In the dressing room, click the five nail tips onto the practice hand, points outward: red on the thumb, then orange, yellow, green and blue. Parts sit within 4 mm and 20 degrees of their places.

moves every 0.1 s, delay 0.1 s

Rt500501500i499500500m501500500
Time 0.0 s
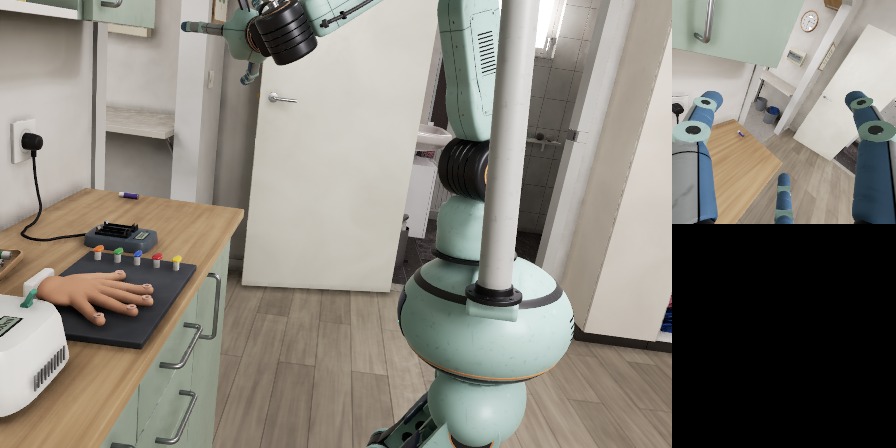C516 R447499534452507587588508548142t500418647i571541647m429541647e543453517

R500502500498501500500t500512500i490494500m510494500
R500504500496501499500
R500508499492502499500t500511499i491495499m509495499
R501511499488504499500t500507499i491495499m509495499
R501513498487505499500t500506500i490495500m510495500
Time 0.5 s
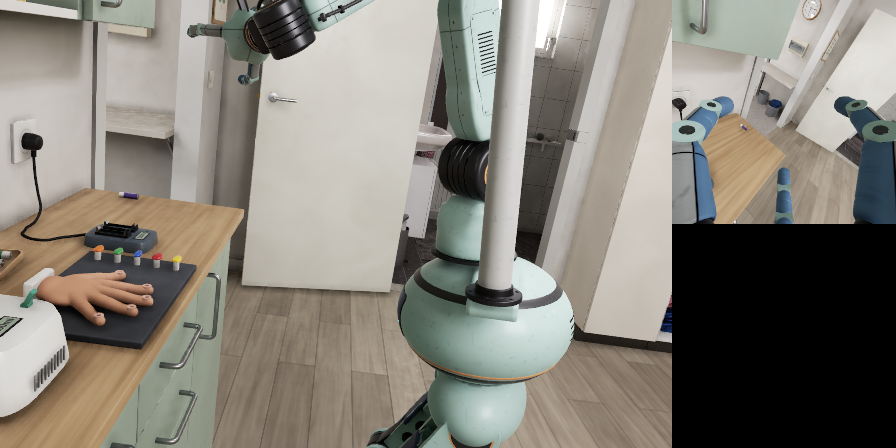C516 R448502534454515588589511544122t500431647i560534647m440534647e543453517

R501514498487505500500t500505500i490494500m510494500
R501514497486505500500t500506500i489494500m511494500
R502514497486506500500t500507500i490494500m510494500
R502514497487506501500t500508500i490494500m510494500
R501514496487507501500t500508500i490494500m510494500
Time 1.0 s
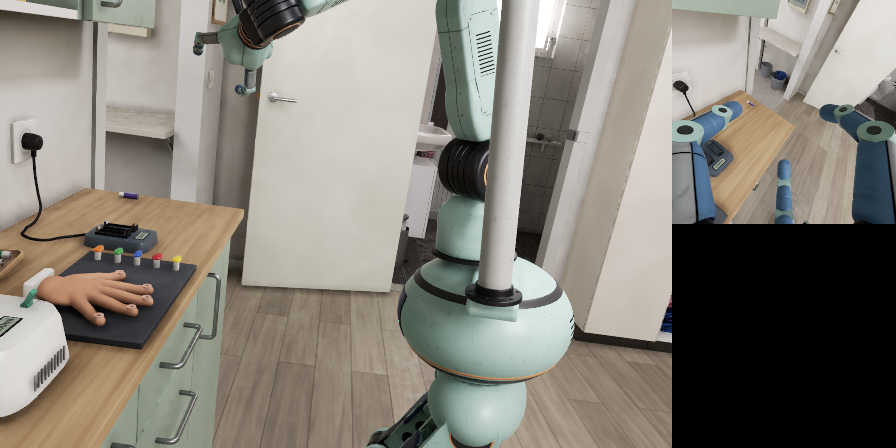C516 R449511532465540585593520529089t500442647i543525647m457525647e542453517

R501513496486507501500t500508500i490494500m510494500
R501513496486507501500t500509500i490494500m510494500
R502513496487508501500t500510500i490494500m510494500
R502514496487508502500t500512500i490494500m510494500
R501513495487508502500t500512500i489494500m511494500
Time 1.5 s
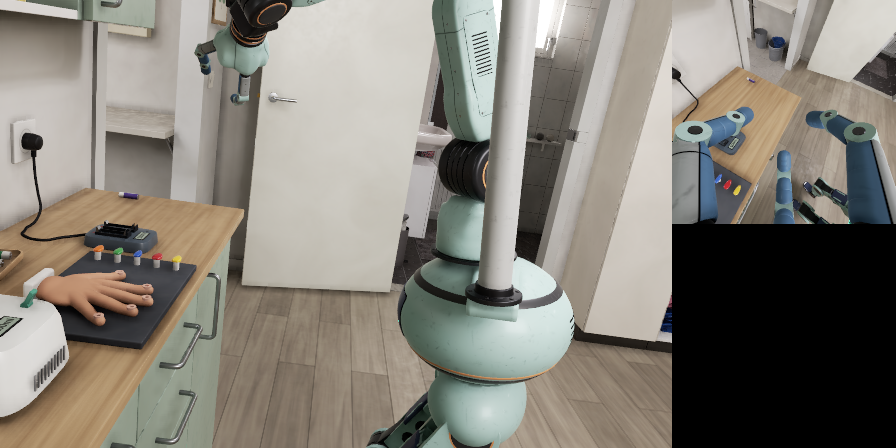C516 R450519530475558577596526512061t500455647i530518647m470518647e540454517

R501512495487509502500t500512500i489494500m511494500
R501512495487509502500t500512500i495497500m505497500
R501513495487510503500t500512500i495497500m505497500
R501513495487510503500t500512500
R501512495487510503500t500502499i494496498m506496498
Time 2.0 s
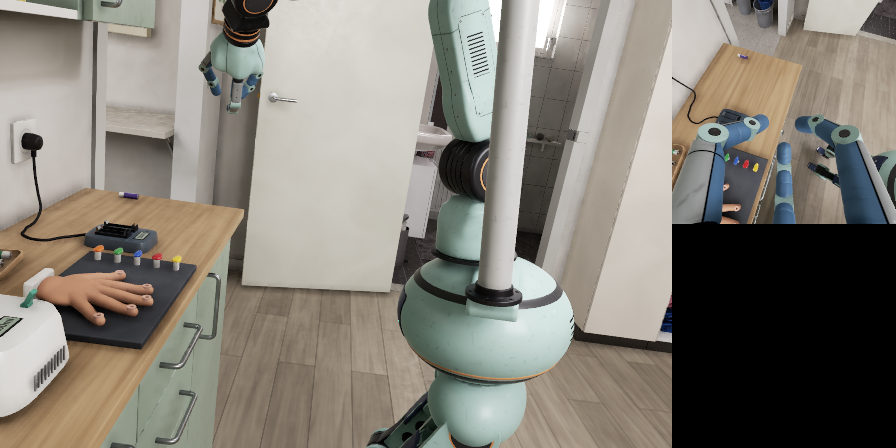C516 R451526527485575565595530488032t500473647i519511647m481511647e538454518

R502512495487511503500t500504500i499499500m501499500
R501512494488511503500t500503499i496498498m504498498
R500511494488511503500t500507498i494497497m506497497
R500511494488511503500t500501500i499500500m501500500
R501511494488512503500i503502502m497502502
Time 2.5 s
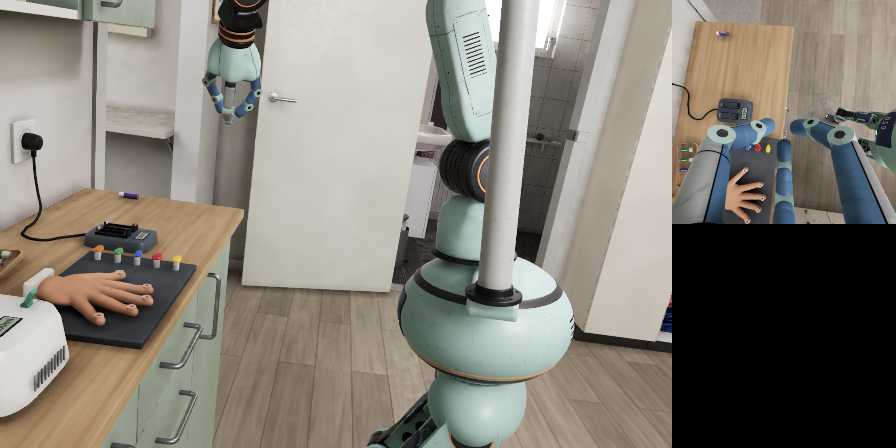C516 R452533523493588548588528462017t500481645i513508644m487508644e537455519

R501511494489512503500
R500511493489513503500
R500510494489513503500
R500510494489513504500i501500500m499500500
R500510494489513504500
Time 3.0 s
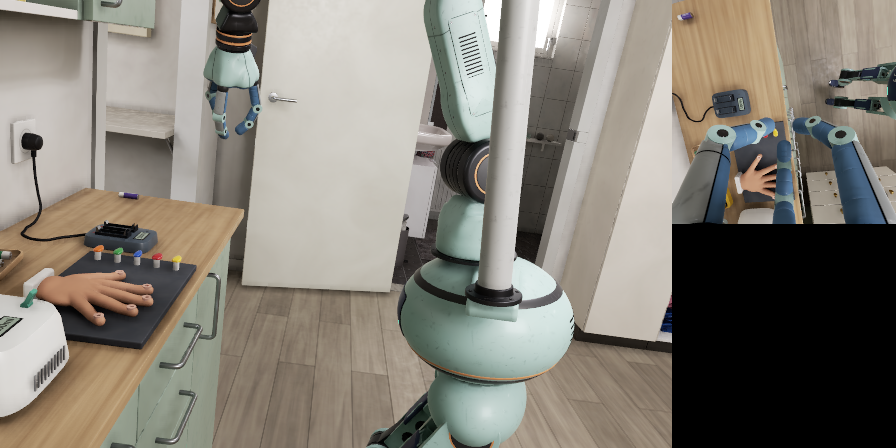C516 R452539519497595530575522437024t500479646i517510647m483510647e535455520

R499510494489514503500
R499509494489514503500
R498509494490514504500
R499509494490515504500
R499509494490515503500
